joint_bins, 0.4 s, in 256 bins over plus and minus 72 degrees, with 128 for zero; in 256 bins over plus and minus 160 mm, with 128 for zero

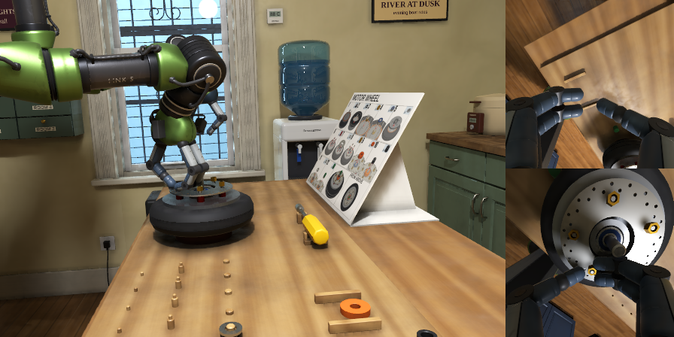R joints -22 4 90 36 -113 66, 403 -22 108, 0 0 -100, 82 -58 0, 10, tips 0 -14 130, 12 13 130, -12 12 131. L joints 30 -5 109 34 -83 123, 445 361 169, 0 0 -100, 87 -49 0, 16, tips 0 17 129, 12 -16 131, -12 -15 131. Torso joints 837. Base. Camera 486 -800 284, 7 98 -18, 100 -8 -4

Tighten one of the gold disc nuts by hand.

128 128 127 128 128 128 0 128 132 128 128 124 128 128 124 128 128 128 128 128 128 128 33 128 128 128 128 128 128 128 128 128 128 128 128 128
